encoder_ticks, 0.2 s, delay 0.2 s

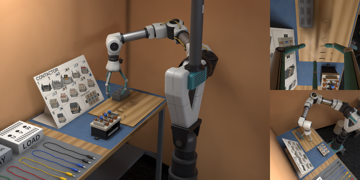R joints 106 41 -111 90 -80 79 68, 561 -164 930, 0 0 -100, -93 37 0, 84, tips 0 -48 200, 42 24 199, -42 24 199. Torso joints 337. Base. Camera -694 1411 1886, 52 -74 -42, -81 -58 2
3259,2520,789,3070,1140,2943,2816,84,0,-48,200,42,24,199,-42,24,199,337,0,0,2048

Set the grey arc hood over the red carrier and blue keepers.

3223,2582,787,2936,1129,2943,2642,84,0,-48,200,42,25,200,-42,24,200,337,0,0,2048
